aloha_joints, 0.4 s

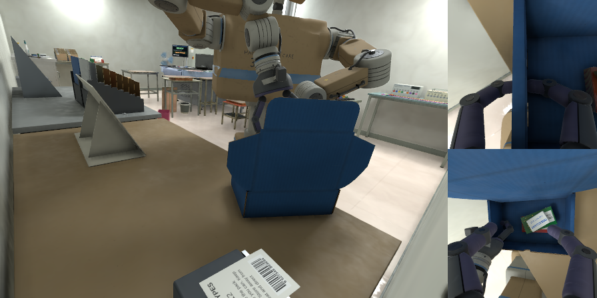R joints 105 22 -99 108 -66 -7 -87, 440 -89 196, 33 26 -91, -6 -95 -30, 73, tips 0 -45 146, 0 45 146. L joints 78 -8 -115 83 -71 -44 -84, 435 54 9, 57 6 -82, 4 -100 -4, 4, tips 0 12 129, 0 -9 130. Torso joints 519. Base. Camera 928 -316 352, -91 16 -38, 14 99 8
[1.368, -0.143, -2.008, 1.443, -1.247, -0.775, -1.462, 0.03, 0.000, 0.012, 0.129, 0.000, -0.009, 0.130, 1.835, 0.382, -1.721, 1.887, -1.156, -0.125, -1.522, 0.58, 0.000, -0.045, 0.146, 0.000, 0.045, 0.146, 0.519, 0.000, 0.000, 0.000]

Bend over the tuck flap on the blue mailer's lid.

[1.367, -0.144, -2.009, 1.441, -1.246, -0.776, -1.462, 0.00, 0.000, 0.000, 0.122, 0.000, 0.010, 0.117, 1.892, 0.436, -1.578, 1.835, -1.232, 0.022, -1.086, 0.58, 0.000, -0.045, 0.146, 0.000, 0.045, 0.146, 0.519, 0.000, 0.000, 0.000]
